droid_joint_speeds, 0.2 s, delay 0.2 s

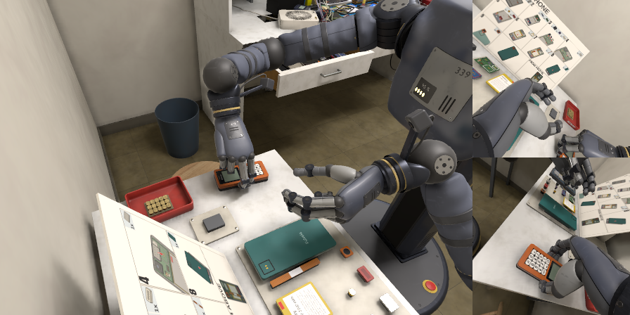R joints 66 31 -58 87 90 -77 -39, 549 -70 820, 1 0 -100, 5 100 0, 48, tips 15 15 124, 24 78 125, 6 78 125, -10 43 57, -21 41 52. L joints 21 26 -33 141 -6 -79 123, 512 92 937, 67 -70 -25, -70 -70 10, 39, tips 15 -20 124, 24 -74 125, 7 -74 125, -10 -41 66, -22 -39 59. Torso joints 548. Base. Camera 732 374 1328, -26 -67 -69, -93 35 1

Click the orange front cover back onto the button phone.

[-0.05, 0.01, -0.01, 0.00, -0.02, 0.03, -0.03, 0.66, 0.000, 0.000, 0.000, 0.000, 0.000, 0.000, 0.000, 0.000, 0.000, 0.000, 0.000, 0.000, -0.002, 0.000, -0.006, 0.00, 0.00, 0.00, 0.00, 0.00, 0.00, 0.00, 0.59, 0.000, 0.000, 0.000, 0.000, 0.000, 0.000, 0.000, 0.000, 0.000, 0.000, 0.000, 0.000, 0.000, 0.000, 0.000, -0.001, 0.000, 0.000, 0.00]
